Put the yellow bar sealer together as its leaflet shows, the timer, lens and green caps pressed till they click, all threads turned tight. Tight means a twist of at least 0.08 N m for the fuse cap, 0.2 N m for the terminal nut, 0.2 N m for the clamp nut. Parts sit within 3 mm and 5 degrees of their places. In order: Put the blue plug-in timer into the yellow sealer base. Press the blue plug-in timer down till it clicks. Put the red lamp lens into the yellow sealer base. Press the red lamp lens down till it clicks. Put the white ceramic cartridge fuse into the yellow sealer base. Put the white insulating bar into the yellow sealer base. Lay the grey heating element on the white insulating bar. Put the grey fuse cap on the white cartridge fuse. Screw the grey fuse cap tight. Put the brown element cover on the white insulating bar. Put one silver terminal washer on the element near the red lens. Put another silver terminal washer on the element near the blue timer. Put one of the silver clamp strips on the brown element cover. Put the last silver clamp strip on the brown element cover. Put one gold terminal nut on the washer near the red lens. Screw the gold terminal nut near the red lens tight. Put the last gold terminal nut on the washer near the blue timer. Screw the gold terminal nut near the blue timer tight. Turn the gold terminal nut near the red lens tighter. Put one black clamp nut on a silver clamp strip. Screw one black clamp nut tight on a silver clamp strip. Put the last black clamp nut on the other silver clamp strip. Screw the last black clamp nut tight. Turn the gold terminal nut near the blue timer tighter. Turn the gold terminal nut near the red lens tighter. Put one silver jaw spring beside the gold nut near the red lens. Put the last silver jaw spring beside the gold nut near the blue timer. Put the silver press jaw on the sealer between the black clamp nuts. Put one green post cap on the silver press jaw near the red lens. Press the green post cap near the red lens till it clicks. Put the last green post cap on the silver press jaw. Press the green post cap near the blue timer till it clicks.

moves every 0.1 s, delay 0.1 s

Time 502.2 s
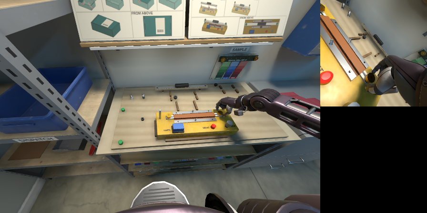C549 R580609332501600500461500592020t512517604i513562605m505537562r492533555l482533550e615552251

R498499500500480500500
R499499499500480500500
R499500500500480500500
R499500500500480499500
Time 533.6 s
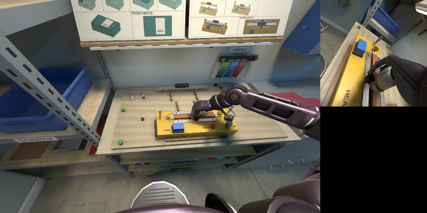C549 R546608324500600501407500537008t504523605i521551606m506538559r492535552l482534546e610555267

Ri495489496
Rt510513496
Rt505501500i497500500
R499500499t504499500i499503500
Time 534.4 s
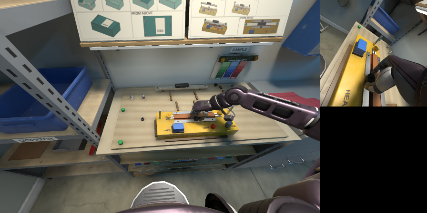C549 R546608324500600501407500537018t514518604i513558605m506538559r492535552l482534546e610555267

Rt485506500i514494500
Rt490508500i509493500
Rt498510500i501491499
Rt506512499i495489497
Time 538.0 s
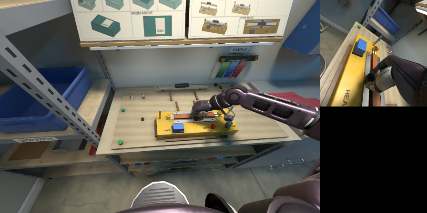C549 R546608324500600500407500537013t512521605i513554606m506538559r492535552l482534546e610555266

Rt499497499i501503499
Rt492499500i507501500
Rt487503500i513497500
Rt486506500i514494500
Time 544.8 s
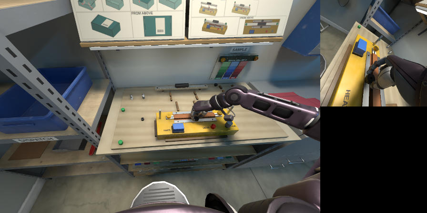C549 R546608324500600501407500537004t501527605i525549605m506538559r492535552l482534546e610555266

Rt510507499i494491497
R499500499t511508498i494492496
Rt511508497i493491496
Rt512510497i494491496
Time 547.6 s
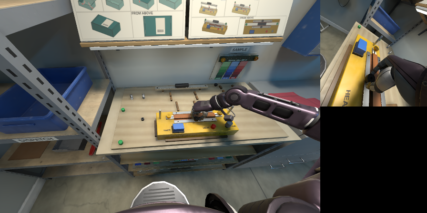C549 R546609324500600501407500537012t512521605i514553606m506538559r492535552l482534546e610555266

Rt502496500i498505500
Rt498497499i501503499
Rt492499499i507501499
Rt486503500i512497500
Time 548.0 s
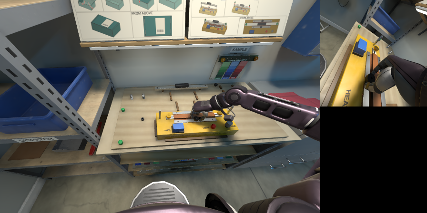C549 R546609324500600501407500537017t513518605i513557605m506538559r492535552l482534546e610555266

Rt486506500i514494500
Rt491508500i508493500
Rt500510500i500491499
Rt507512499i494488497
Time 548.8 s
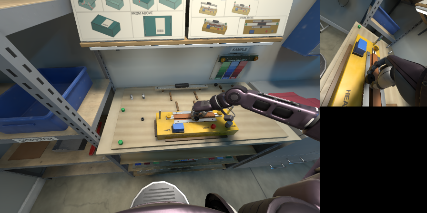C549 R546609324500600501407500537005t501526605i524549606m506538559r492535552l482534546e610555267

Rt511508498i494491496
Rt512509497i494491496
Rt512510497i494491496
Ri495490496
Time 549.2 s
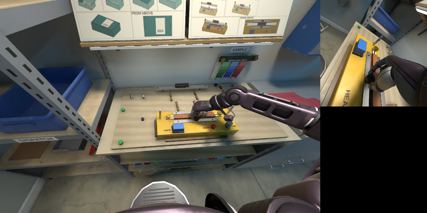C549 R546609324500600501407500537010t506523605i519552606m506538559r492535552l482534546e610555267

Rt510513496
hold
Rt504499500i498502500
Rt502496500i499505500
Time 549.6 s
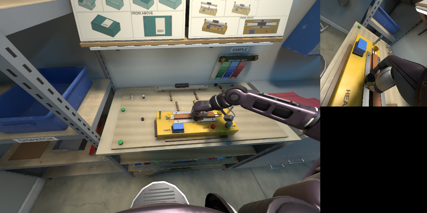C549 R546609324500600501407500537012t513521605i513553606m506538559r492535552l482534546e610555267

Rt500496500
Rt494498500i504502500
Rt488502500i510499500
Rt485506500i514495500
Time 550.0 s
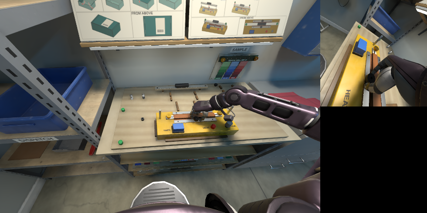C549 R546609324500600501407500537018t511517605i515557606m506538559r492535552l482534546e610555267

Rt489508500i511493500
Rt497509500i504491499
Rt505511499i496489497
Rt510512498i493488496
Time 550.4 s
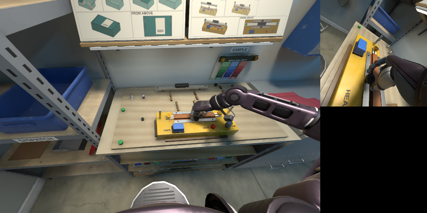C549 R546609324500600501407500537006t499526605i527550605m506538559r492535552l482534546e610555267

Rt511507499
Ri494491497
Rt510507499
Rt510508498i493491496
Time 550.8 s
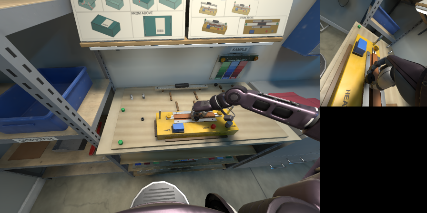C549 R546609324500600501407500537006t502526605i524549606m506538559r492535552l482534546e610555267

Rt511509497
Rt512510497i494491496
Ri495490496
Rt510512497i495489496
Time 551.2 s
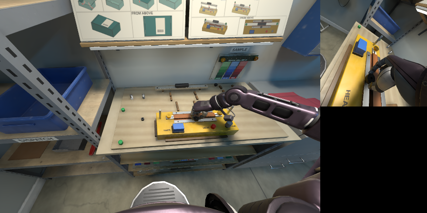C549 R546609324500600501407500537010t507522605i518552606m506538559r492535552l482534546e610555267

Rt509513496
Rt505500500i498501500
Rt503497499i499504500
Rt502496500i500505500
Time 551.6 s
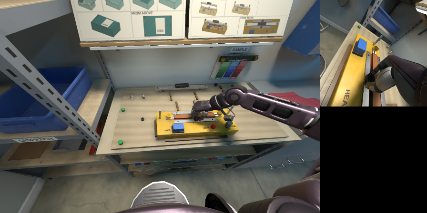C549 R546609324500600501407500537013t513520605i513554606m506538559r492535552l482534546e610555266

Rt497498500i502503500
Rt491500500i509500500
Rt486504500i513496500
Rt486507500i513493500
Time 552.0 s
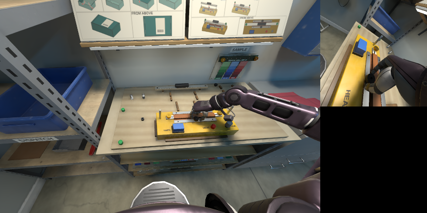C549 R546609324500600501407500537017t508518605i518557606m506538559r492535552l482534546e610555267

Rt493508500i506492499
Rt502511499i499490498
Rt509513499i493488497
Rt511508499i493490497
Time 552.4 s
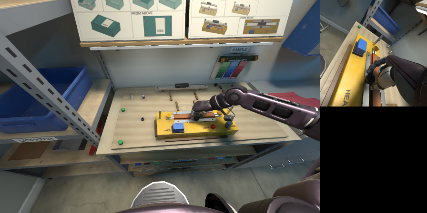C549 R546609324500600501407500537004t500526605i526549605m506538559r492535552l482534546e610555267

hold
Rt510507499
Rt510507498i494491496
Rt511508498
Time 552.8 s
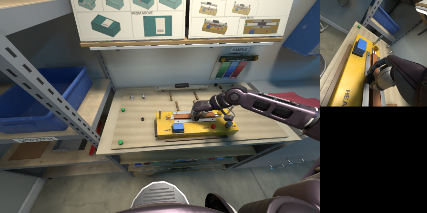C549 R546609324500600501407500537006t502526605i524550606m506538559r492535552l482534546e610555266

Rt512509498i493491496
Rt512510497i494490496
Rt512511497i495489496
hold
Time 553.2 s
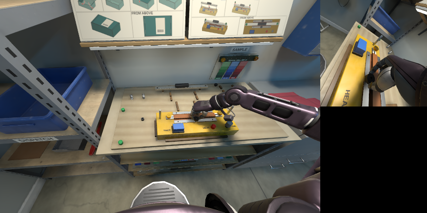C549 R546609324500600501407500537010t507523605i516553606m506538559r492535552l482534546e610555266

Rt506500500i498500500
Rt504498500i499502500
Rt503496500i499505500
Rt501496499i500503499
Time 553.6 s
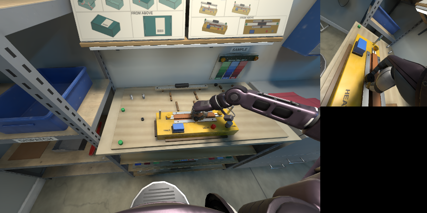C549 R546609324500600500407500537014t512520605i513555606m506538559r492535552l482534546e610555266

Rt494499499i506501499
Rt488502500i512498500
Rt485506500i514494500
Rt490508500i509493500
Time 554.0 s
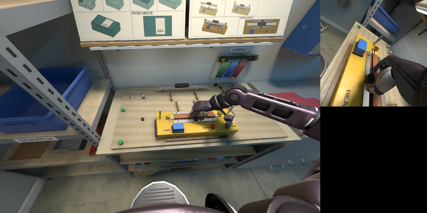C549 R546609324500600501407500537016t505518604i521556605m506538559r492535552l482534546e610555267

Rt498510500i501491499
Rt506512499i495489497
Rt510512499i493488497
Rt511507499i494490497
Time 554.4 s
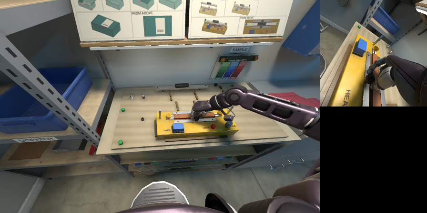C549 R546609324500600501407500537004t500527604i526549605m506538559r492535552l482534546e610555267

Ri494491497
Rt511507499i494491496
Rt511508498i494491496
R499500499i494491496
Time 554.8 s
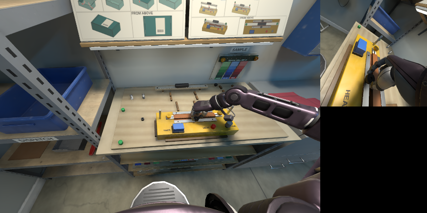C549 R546609324500600501407500537007t504525605i523550606m506538559r492535552l482534546e610555267

Rt511510497i494490496
Rt510511497i494489496
Rt510512496
hold
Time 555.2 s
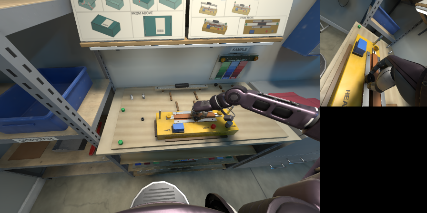C549 R546609324500600501407500537011t510522605i515553606m506538559r492535552l482534546e610555267

Rt504499500i499501500
Rt502496500i499505500
Rt501496500
Rt496497500i503503500
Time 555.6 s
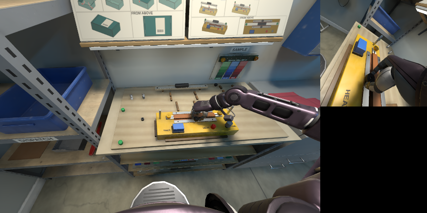C549 R546609324500600500407500537015t514519605i513556606m506538559r492535552l482534546e610555267

Rt489501500i509499500
Rt485505500i514495500
Rt487507500i512494500
Rt495509499i505492499
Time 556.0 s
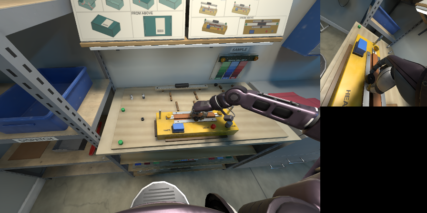C549 R546609324500600501407500537014t502520605i523555606m506538559r492535552l482534546e610555267

Rt504511499i498490498
Rt509513498i493487496
Rt511507499i494491497
hold
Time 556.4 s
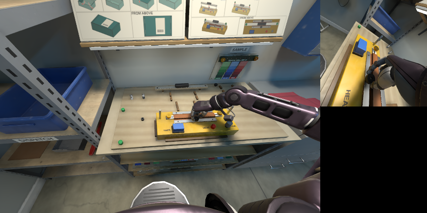C549 R546609324500600501407500537003t501528604i525548605m506538559r492535552l482534546e610555267

Rt510506499i494492497
Rt510507498
Rt511508498i494492496
Rt511509497i494491496
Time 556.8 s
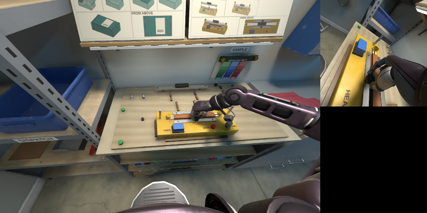C549 R546609324500600501407500537007t504524604i522550606m506538559r492535552l482534546e610555267

Rt511510497i494491496
Rt510511497i495490496
Rt509512497
Rt504500500i498501500
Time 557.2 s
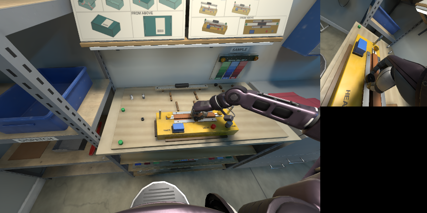C549 R546609324500600501407500537011t511522605i514553605m506538559r492535552l482534546e610555267

Rt503497500i499504500
Rt502496499i499505500
Rt498497500i501504500
Rt491499500i507501500
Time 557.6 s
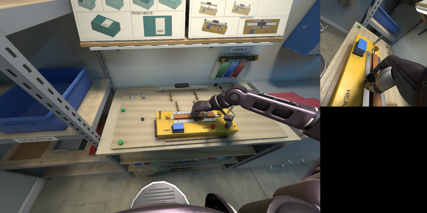C549 R546609324500600501407500537016t514519604i512557605m506538559r492535552l482534546e610555267

Rt486503500i513497500
Rt486507500i514493500
Rt492508500i508492500
Rt501510500i500491499
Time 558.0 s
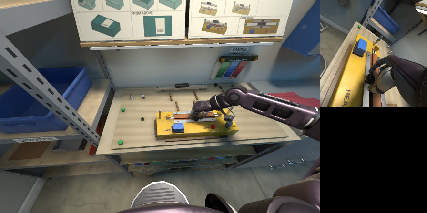C549 R546609324500600501407500537012t500521605i526554606m506538559r492535552l482534546e610555267

Rt508512499i494488497
Rt510512498i493488496
Rt510507499i494491497
hold
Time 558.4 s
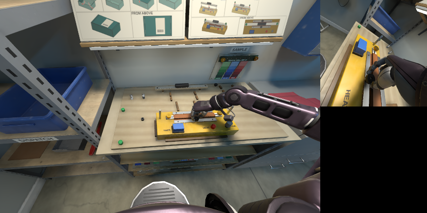C549 R546609324500600501407500537003t501527605i525548605m506538559r492535552l482534546e610555267

Rt510507498i494492496
Rt511508498i494492496
Ri493492496
Rt512510497i494491496
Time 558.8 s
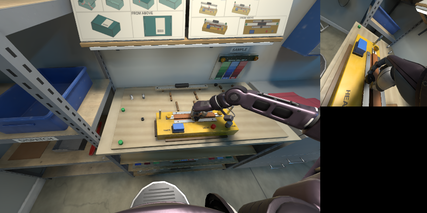C549 R546609324500600500407500537008t504524604i521551606m506538559r492535552l482534546e610555267

Ri495490496
Rt510512496
hold
Rt504499500i498502500
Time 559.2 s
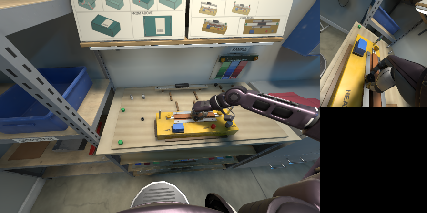C549 R546609324500600501407500537012t511521605i514553605m506538559r492535552l482534546e610555267

Rt503496500i498505500
Rt501496500
Rt494498500i504503500
Rt488502500i511499500
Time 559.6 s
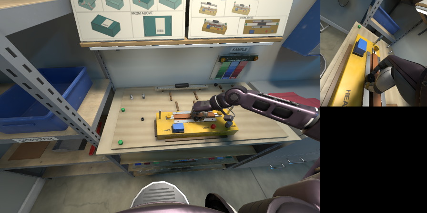C549 R546609324500600501407500537017t514518605i512557605m506538559r492535552l482534546e610555267

Rt485506500i514495500
Rt489508500i511493500
Rt496509499i503491499
Rt505511499i496489498
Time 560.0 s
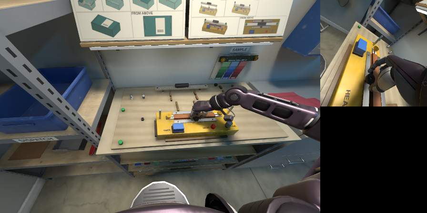C549 R546609324500600501407500537010t499523605i527552606m506538559r492535552l482534546e610555267

Rt509512498i493487496
Rt510507499i494491497
Rt510507499
Rt510507499i494492497
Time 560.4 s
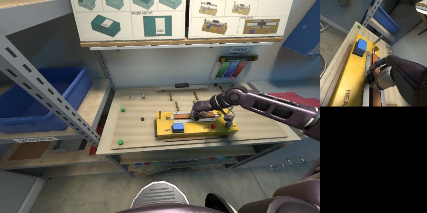C549 R546609324500600501407500537004t501527604i524549605m506538559r492535552l482534546e610555267

Rt511507498i494492496
Rt512508498i494492496
Rt512509497i494491496
Rt511511497i494490496
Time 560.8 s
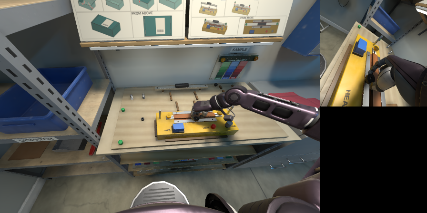C549 R546609324500600501407500537009t505523604i520551606m506538559r492535552l482534546e610555267

Rt510512497
Rt509513497
Rt505500500i499501500
Rt504497499i499504500
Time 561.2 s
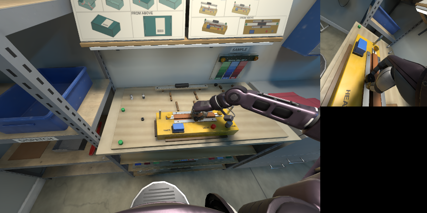C549 R546609324500600501407500537012t512521605i513553605m506538559r492535552l482534546e610555266

Rt502496499i499505500
Rt498498500i502503500
Rt490500500i508500500
Rt486504500i513496500
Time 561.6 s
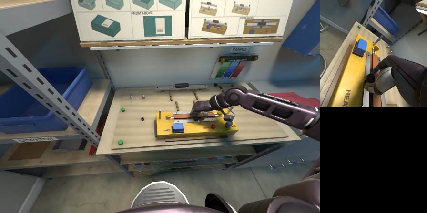C549 R546609324500600501407500537018t513517604i514558606m506538559r492535552l482534546e610555267

Rt486507500i513494500
Rt493508500i506492499
Rt502510500i499490499
Rt509512499i494488497
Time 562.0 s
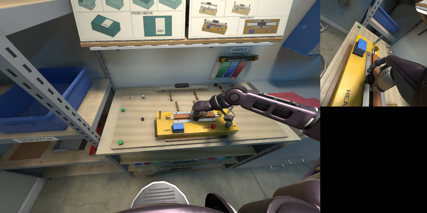C549 R546609324500600501407500537008t498524605i527551605m506538559r492535552l482534546e610555267

Rt511509499i494490497
Ri494491497
R499500499t510508499
Rt510508498i494491496
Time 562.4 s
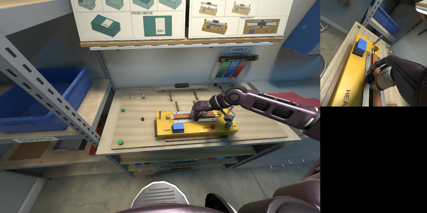C549 R546609324500600501407500537005t502526605i524549606m506538559r492535552l482534546e610555267

Rt511508498i493491496
Rt512509497
Rt512510497i494490496
Rt511512497i495489496
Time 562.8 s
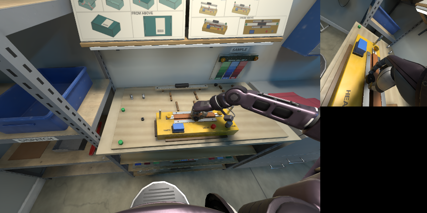C549 R546609324500600501407500537010t507522605i518552606m506538559r492535552l482534546e610555267

Rt510513497
Rt505501500i497500500
Rt504499500i499503500
Rt502496499i499504499
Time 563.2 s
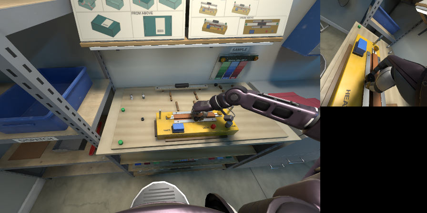C549 R546609324500600501407500537014t513520605i513555606m506538559r492535552l482534546e610555266

Rt500497499i501503499
Rt493499500i506502500
Rt487503500i512498500
Rt485506500i514494500
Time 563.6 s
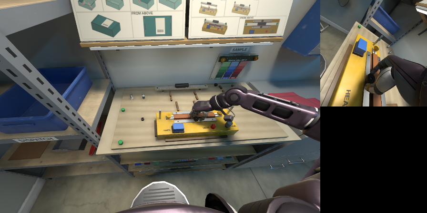C549 R546609324500600501407500537017t508518605i518557606m506538559r492535552l482534546e610555267

Rt490508500i509493500
Rt499509500i502491499
Rt507512499i495489497
Rt510512498i493487496
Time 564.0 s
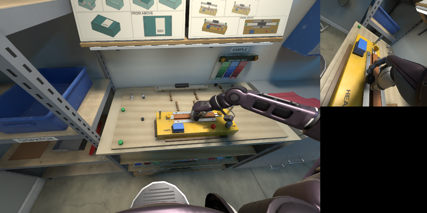C549 R546609324500600501407500537005t500526605i526549605m506538559r492535552l482534546e610555267

Rt510507499i493491497
Rt510507499
Rt510507499
Rt511508498i494491496
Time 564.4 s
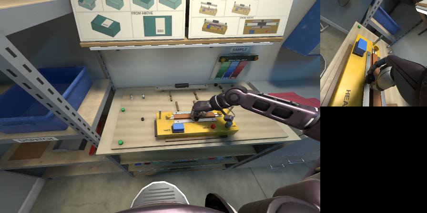C549 R546609324500600501407500537006t503525605i523550606m506538559r492535552l482534546e610555267

Ri494491496
Rt511510497i493491496
Rt511511497
Rt510512496i496489496
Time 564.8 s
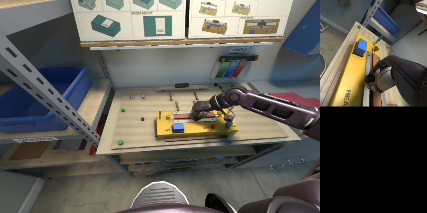C549 R546609324500600501407500537011t508522605i516553606m506538559r492535552l482534546e610555267

Rt509513496
Rt504500500i498501500
Rt503497500i499504500
Rt501496500i499504500
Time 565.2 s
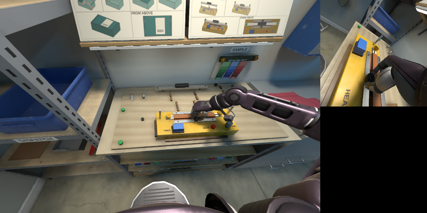C549 R546609324500600501407500537014t513520605i512555606m506538559r492535552l482534546e610555266

Rt497498500i504503500
Rt490501500i510500500
R499500500t485505500i514496500
Rt487507500i512494500
